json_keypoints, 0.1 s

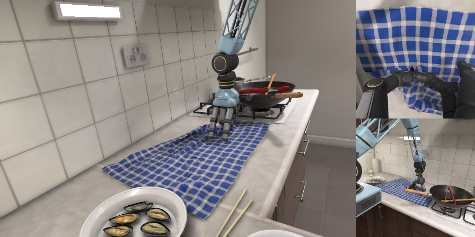R 639 -118 26, 0 -1 -100, 6 100 0, 0, tips 0 -14 158, 30 107 170, 0 7 161, -30 107 171. Camera 310 746 390, 53 -79 -31, -84 -52 -12
{"arm": {"points": [638.3, -117.6, 146.1, 638.1, -128.2, 26.2, 639.3, -108.2, 26.1], "thumb": [0.0, -14.3, 158.5], "index": [30.3, 107.3, 170.1], "middle": [0.0, 7.2, 160.8], "ring": [-30.3, 106.9, 170.5]}}

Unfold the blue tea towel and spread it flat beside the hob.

{"arm": {"points": [641.4, -121.6, 169.0, 641.4, -132.2, 49.0, 642.7, -111.8, 49.0], "thumb": [0.0, -5.2, 153.2], "index": [30.3, 99.3, 174.1], "middle": [0.0, -6.2, 152.6], "ring": [-30.3, 100.9, 173.5]}}
